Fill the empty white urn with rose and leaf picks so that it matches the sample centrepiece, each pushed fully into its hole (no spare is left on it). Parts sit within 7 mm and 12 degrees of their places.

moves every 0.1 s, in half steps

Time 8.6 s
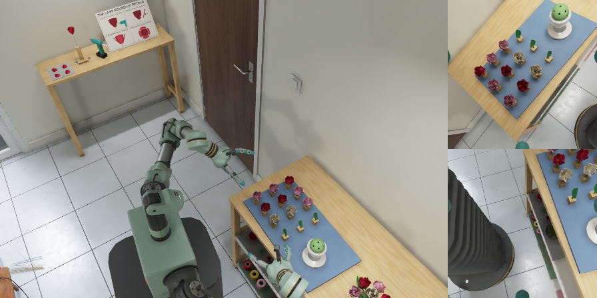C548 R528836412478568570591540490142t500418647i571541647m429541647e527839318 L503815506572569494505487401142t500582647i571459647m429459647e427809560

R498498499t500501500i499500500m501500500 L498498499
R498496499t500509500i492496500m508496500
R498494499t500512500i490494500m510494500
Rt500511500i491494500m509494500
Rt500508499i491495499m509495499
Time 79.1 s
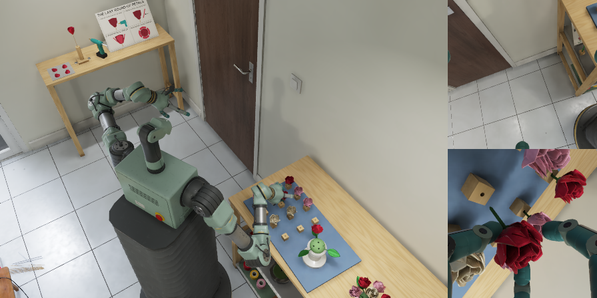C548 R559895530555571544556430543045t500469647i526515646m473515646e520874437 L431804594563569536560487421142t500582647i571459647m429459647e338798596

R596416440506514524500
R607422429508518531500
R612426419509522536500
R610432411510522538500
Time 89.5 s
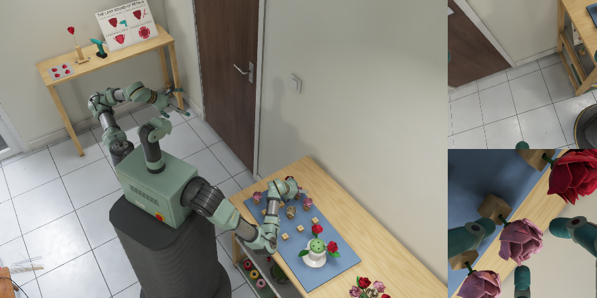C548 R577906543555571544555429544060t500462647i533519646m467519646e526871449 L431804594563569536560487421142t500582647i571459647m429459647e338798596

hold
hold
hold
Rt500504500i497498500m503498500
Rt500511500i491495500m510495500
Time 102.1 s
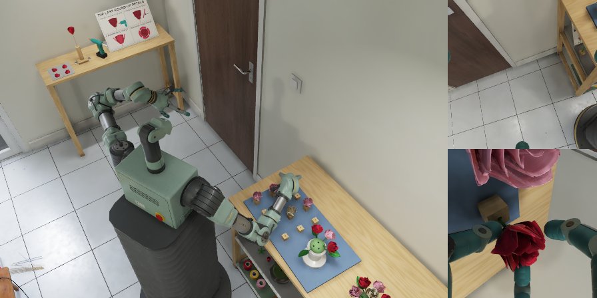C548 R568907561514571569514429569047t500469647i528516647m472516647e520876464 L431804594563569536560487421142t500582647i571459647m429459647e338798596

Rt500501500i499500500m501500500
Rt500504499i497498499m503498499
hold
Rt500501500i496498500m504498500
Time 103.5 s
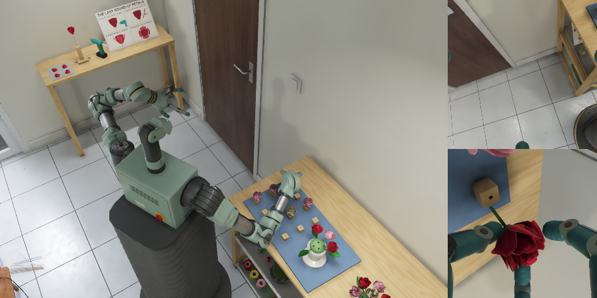C548 R569895556515570570513428569045t500470647i527516647m473516647e522874460 L431804595563569536560487421142t500582647i571459647m429459647e338798596

R504436383507498483500e501496386
R500442367510498478500e487496370
R497446362511498474500e475494362
R494452359512498472500e459494359
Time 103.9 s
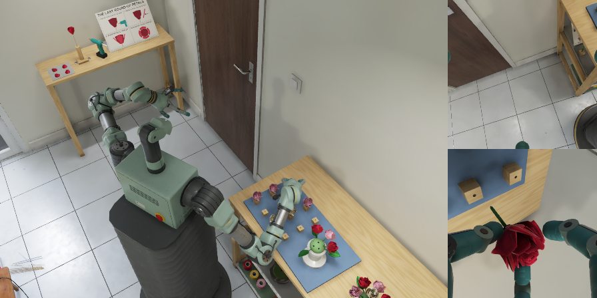C548 R569886536522564574504424565045t500470647i527516647m473516647e521874440 L431804594563569536560487421142t500582647i571459647m429459647e338798596

R492456359512498472500e447490363
R488460357511498470500e434488365
R486462357511498470500e421484369
R484466356511498470500e410482377
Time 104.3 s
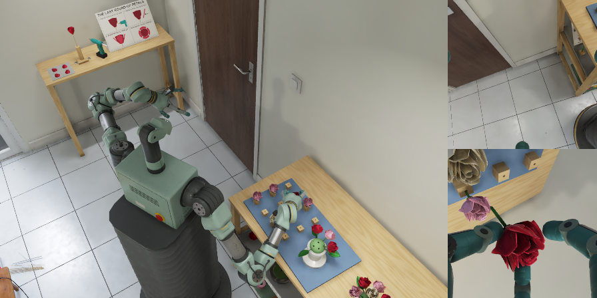C548 R568880514531555577491421560045t500470647i527516647m473516647e512872418 L431804594563569536560487421142t500582647i571459647m429459647e338798596

R485468354511498470500e400478382
R483472354511498470500e394472391
R484476352511496470500e390466398
R483478354511496470500e388462410
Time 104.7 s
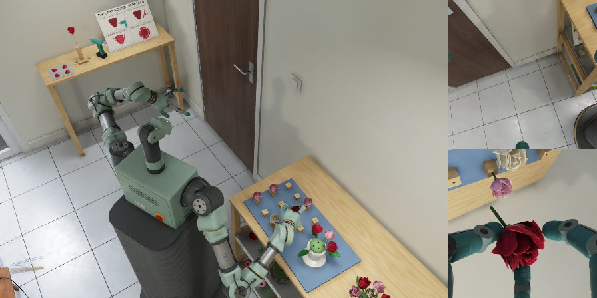C548 R566876492537545581477420555045t500470647i527516647m473516647e495868400 L431804594563569536560487421142t500582647i571459647m429459647e338798596

R484482352511494468500e389462423
R486486351511492468500e394468441
R489490349511490468500e405478461
R494494351511490468500
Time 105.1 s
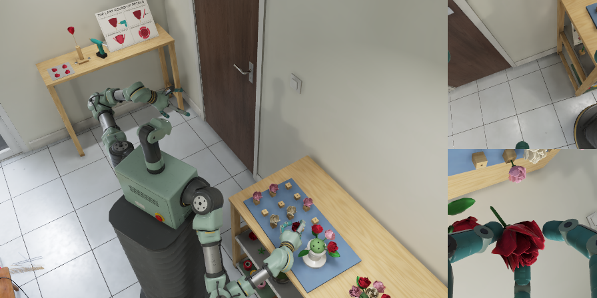C548 R564874469540534585462422549045t500470647i527516647m473516647e479863390 L431804594563569536560487421142t500582647i571459647m429459647e338798596

R500498359511488468500
R512504377513486470500
R521510402511486474500
R526514437508490479500
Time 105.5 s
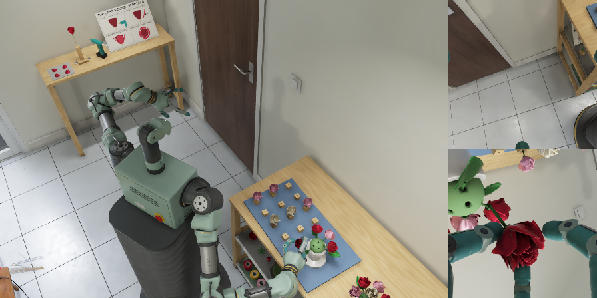C548 R566875450538524589447426542045t500470647i527516647m473516647e473863389 L431804594563569536560487421142t500582647i571459647m429459647e338798596

R526514466506492487500
R516510486502496492500
hold
hold
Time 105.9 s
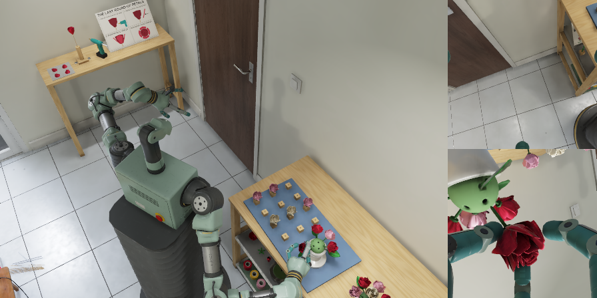C548 R568877448537520591443428539045t500470647i527516647m473516647e477864391 L431804594563569536560487421142t500582647i571459647m429459647e338798596

hold
hold
hold
R500502500
R502504501501502498500
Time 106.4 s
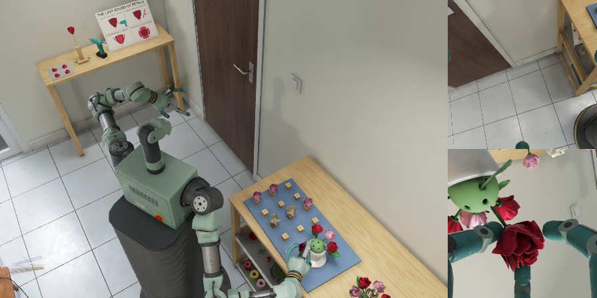C548 R568877448537520591443428540045t500470647i527516647m473516647e477864391 L431804594563569536560487421142t500582647i571459647m429459647e338798596

R504508501499504498500i498500499
R505510504499506498500
R509508507
R510504509499504498500
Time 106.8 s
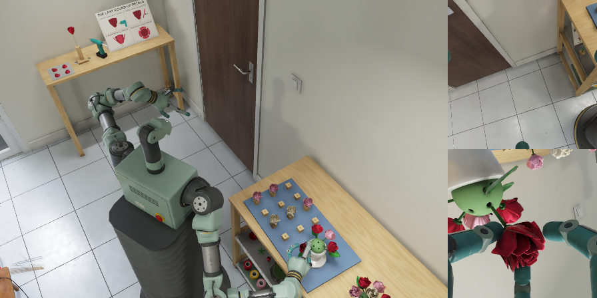C548 R570878448539521590443429541045t500470647i527516646m473516647e476866392 L431804594563569536560487421142t500582647i571459647m429459647e338798596

R511500512
R511498512i499499500
R512502510500500500500
R510508507
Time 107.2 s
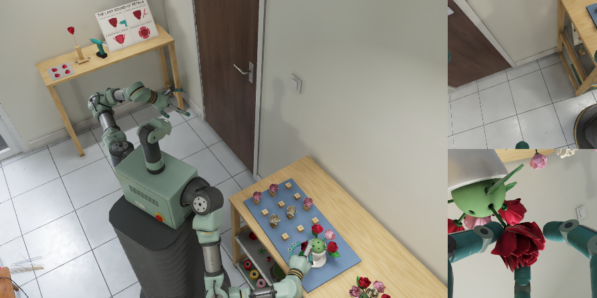C548 R572879450540521589443429542045t500470647i527516646m473516647e478867394 L431804594563569536560487421142t500582647i571459647m429459647e338798596

R513512506
R513514506
R513512506
R511512505t500501500
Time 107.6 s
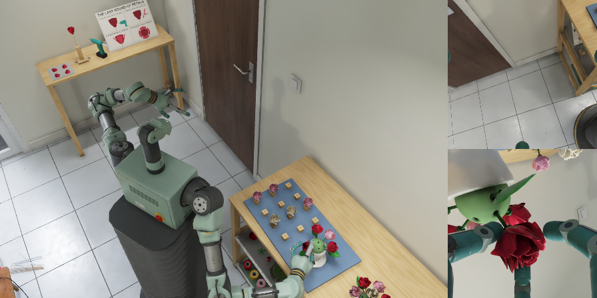C548 R574881451540521589443429542045t500470647i527516646m473516647e480868395 L431804594563569536560487421142t500582647i571459647m429459647e338798596

Rt500501500i499500500m501500500
R502504501t500499500i501500500m499500500
R499502498t500497500i502501500m498501500
R497502497t500496500i504502500m496502500
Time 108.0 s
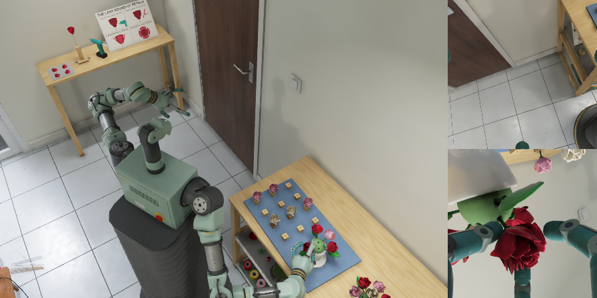C548 R575882452540521589443429542047t500469647i528516646m473516647e481868396 L431804594563569536560487421142t500582647i571459647m429459647e338798596

R497502497t500492500i506504500m494504500
Ri504502500m495503500
hold
Ri501500500
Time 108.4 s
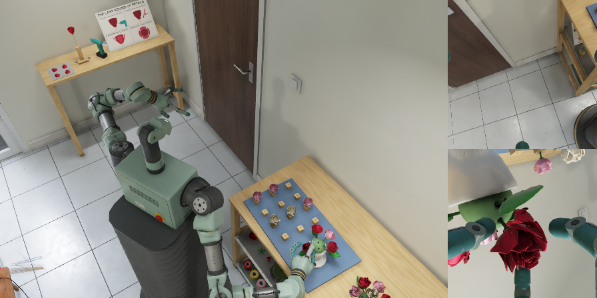C548 R574883452540521589443429542060t500461647i533519647m467519647e481868396 L431804594563569536560487421142t500582647i571459647m429459647e338798596

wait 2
R494496490
R489492480
R481488464
R472484453
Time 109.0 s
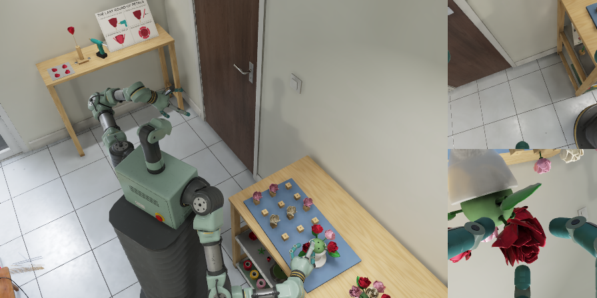C548 R573882449540521589443429542061t500461647i533519647m467519647e479868395 L431804594563569536560487421142t500582647i571459647m429459647e338798596

R452480449499500502500
R433476458499500504500
R410476493499502512500
R397480533498502520500
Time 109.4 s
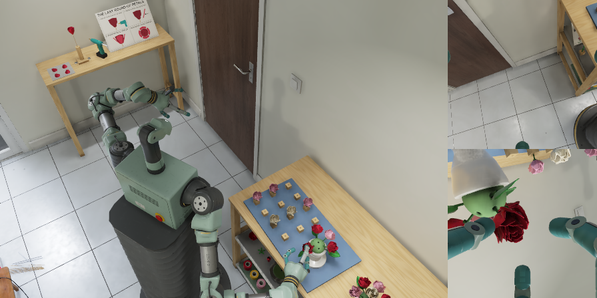C548 R565879443540522589445428543061t500461647i533519647m467519647e471864391 L431804594563569536560487421142t500582647i571459647m429459647e338798596

R398486573498502529500
R409492601498502535500
R425498618500502537500
R439504628499502539500
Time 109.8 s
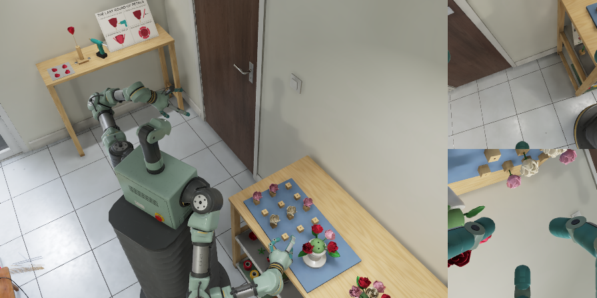C548 R550878457537530588459421545061t500461647i533519647m467519647e460861389 L431804594563569536560487421142t500582647i571459647m429459647e338798596

R452510634499502539500
R461512637499500539500
R470516637499500539500
R477518639497500539500e585540538
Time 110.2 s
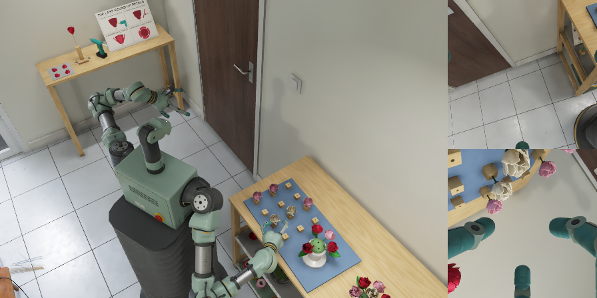C548 R543881478530538587477414545061t500461647i533519647m467519647e466863389 L431804594563569536560487421142t500582647i571459647m429459647e338798596

R486522639495500540500e596552558
R491524641491500539500e603558577
R498526641487500538500e611556592
R502528640485500537500e616552605
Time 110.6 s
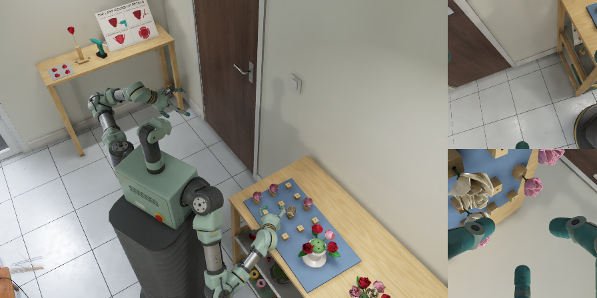C548 R541885501521546586495413548061t500461647i533519647m467519647e481871400 L431804594563569536560487421142t500582647i571459647m429459647e338798596

R507530637479502538500e620546619
R511534636476504535500e617540631
R514534635475504524500e600536640
R515536629476506512500e574532643
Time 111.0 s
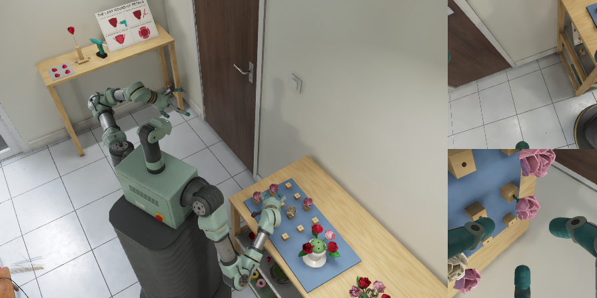C548 R542892522512559580511419558061t500461647i533519647m467519647e498878419 L431804594563569536560487421142t500582647i571459647m429459647e338798596

R515536615476506504500e551526635
R513532595478504498500e535518620
R510524569482504497500
R506518545487502496500
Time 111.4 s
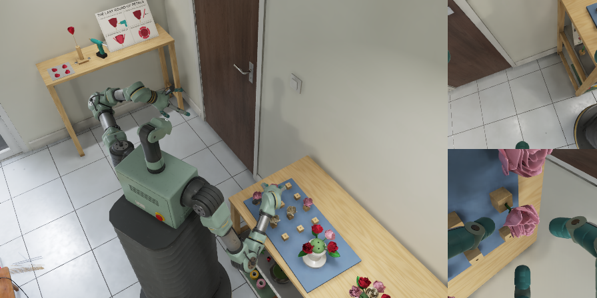C548 R544898539513568572514427567061t500461647i533519647m467519647e505882438 L431804595563569536560487421142t500582647i571459647m429459647e338798596

R504510524
hold
hold
hold
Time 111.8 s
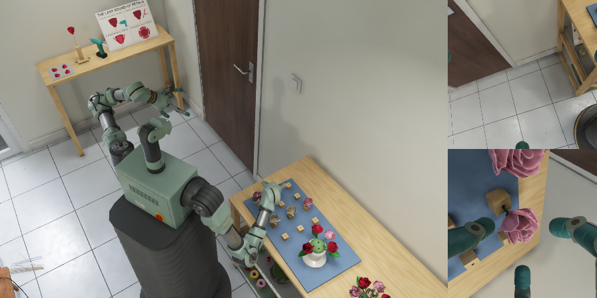C548 R545899542514571569513429569061t500461647i533519647m467519647e506882443 L431804594563569536560487421142t500582647i571459647m429459647e338798596

hold
R499502502
R502508507499500502500
R504516516
R506524523
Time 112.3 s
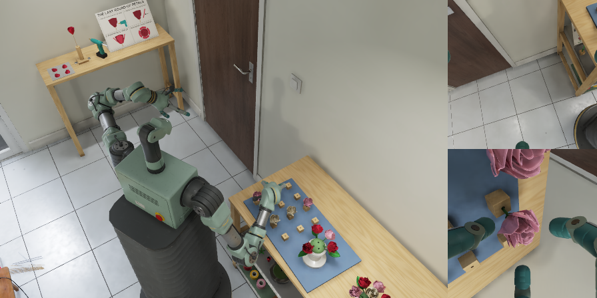C548 R545900543514571569514429569061t500461647i533519647m467519647e506883444 L431804594563569536560487421142t500582647i571459647m429459647e338798596

R506530529
R506532529
R506526524
R503518518
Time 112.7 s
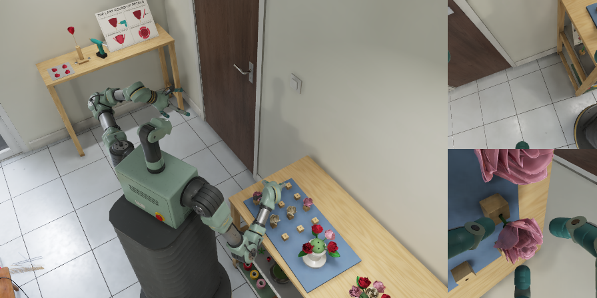C548 R546905548513571569514429570061t500461647i533519647m467519647e505883448 L431804594563569536560487421142t500582647i571459647m429459647e338798596

R502510509
hold
hold
Rt500505500i496498500m504498500
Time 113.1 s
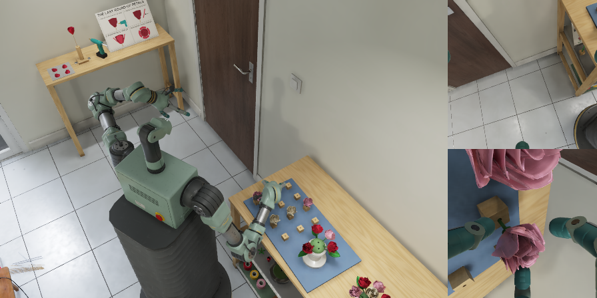C548 R546907549514571569514429570061t500461647i533519647m467519647e505884449 L431804594563569536560487421142t500582647i571459647m429459647e338798596

Rt500509500i493496500m507496500
Rt500502499i498499499m503498499
Rt500503500i498499500m502498500
Rt500505500i496498500m504497500
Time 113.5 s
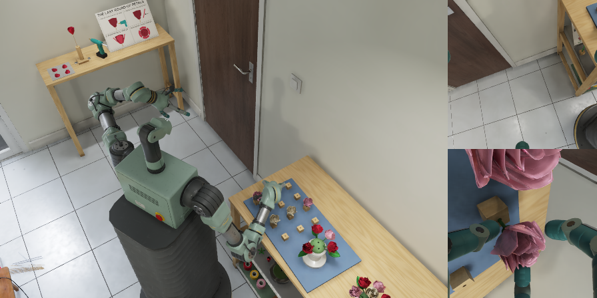C548 R546907549514571569514429570050t500467647i529517646m471516646e505884449 L431804594563569536560487421142t500582647i571459647m429459647e338798596

Rt500505500i497498500m504498500
Rt500505500i496498500m504498500
Rt500502499i498499499m502499499
hold
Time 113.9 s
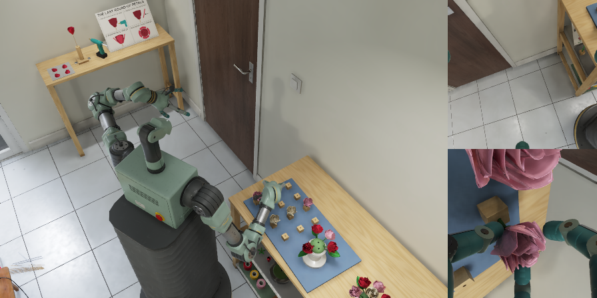C548 R546907549514571569514429570045t500470647i527516647m473516647e505884449 L431804594563569536560487421142t500582647i571459647m429459647e338798596

hold
R501488498
R501476498500502500500
R501454498
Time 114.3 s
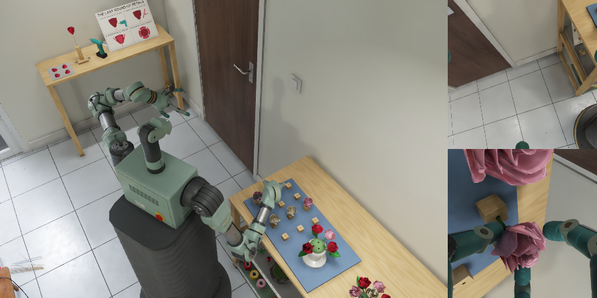C548 R546905549514571569514430570045t500470646i527516646m473516646e505883449 L431804594563569536560487421142t500582647i571459647m429459647e338798596

R502436494500500500500
R510420474496496499500e546478492
R516412451491490495500e567464475
R523414427482480491500e591446457
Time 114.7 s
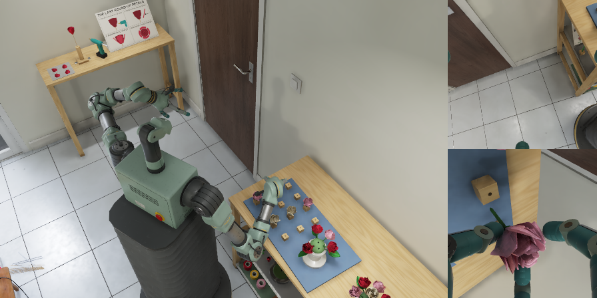C548 R548894545513573568512431572045t500470646i527516646m473516646e511881448 L431804595563569536560487421142t500582647i571459647m429459647e338798596

R526420416474472489500e607428445
R528430408468466487500e612414440
R529438406466462486500
R527444404466462486500
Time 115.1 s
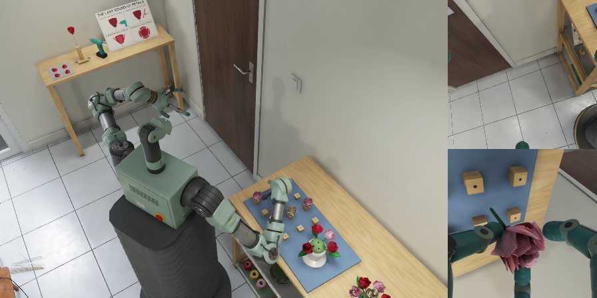C548 R552883531508582557493443582045t500470646i527516646m473516646e527869439 L431804594563569536560487421142t500582647i571459647m429459647e338798596

R525448403466462486500
R524454401466462486500
R524460399466462486500e559402440
R524464394467462484500e544408440
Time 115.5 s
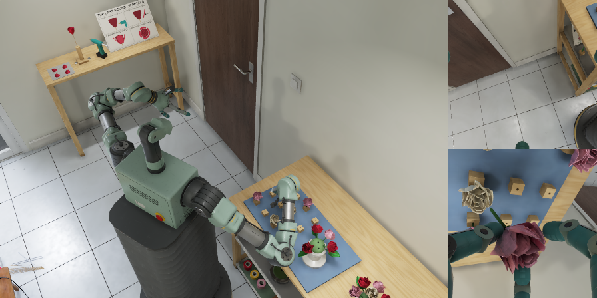C548 R556877515505590543472460587045t500470646i527516646m473516646e539853428 L431804594563569536560487421142t500582647i571459647m429459647e338798596

R524468394467460484500e533412441
R522474392467460484500e524416438
R523480390468460483500e513424439
R521486388468462483500e501438438
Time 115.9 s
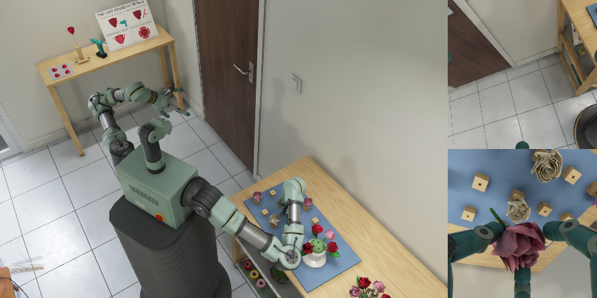C548 R560873498506596528451478584045t500470646i527516646m473516646e543840417 L431804594563569536560487421142t500582647i571459647m429459647e338798596

R521492388470462481500
R521498388471462479500
R523506390473464478500
R522512400475468476500
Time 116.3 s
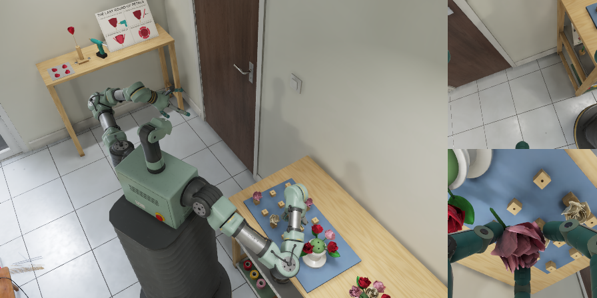C548 R564874481512598515433497574045t500470646i527516646m473516646e540834407 L431804594563569536560487421142t500582647i571459647m429459647e338798596

R522516415481474480500
R517516438486480484500e464534479
R514514458489486488500
hold
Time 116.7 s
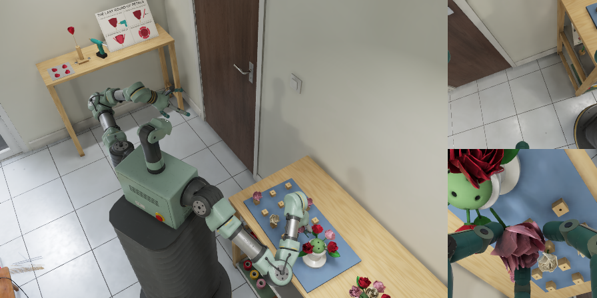C548 R567877471519598509426508566045t500470646i527516646m473516646e534839402 L431804594563569536560487421142t500582647i571459647m429459647e338798596

R503504488
hold
hold
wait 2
R501498496499498498500
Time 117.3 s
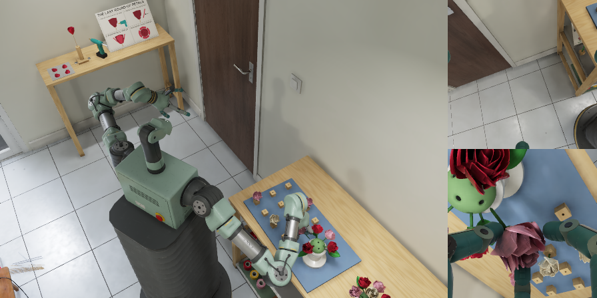C548 R568877470520598508425510566045t500470646i527516646m473516646e533840402 L431804594563569536560487421142t500582647i571459647m429459647e338798596

R502500492497496495500
R506502487496494493500
R506506485496494493500
R509508490
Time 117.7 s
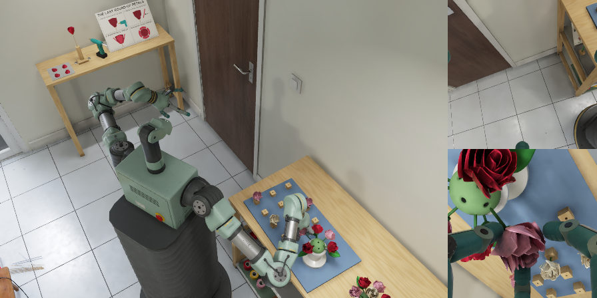C548 R569878469523597507424513564045t500470646i527516646m473516646e532841402 L431804594563569536560487421142t500582647i571459647m429459647e338798596

R509510496
R508512500499498498500
R508512502
R509512498
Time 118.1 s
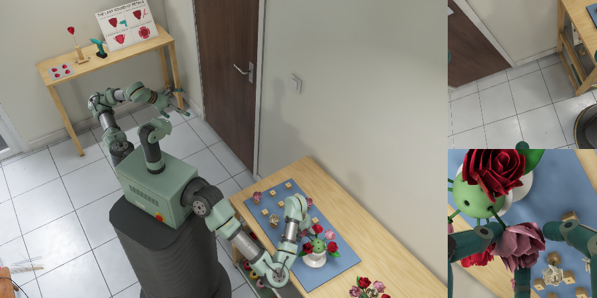C548 R570880469524597506423515562045t500470646i527516646m473516646e531844403 L431804594563569536560487421142t500582647i571459647m429459647e338798596

R510510494
R513510491
R513512489
R513510489e489522509
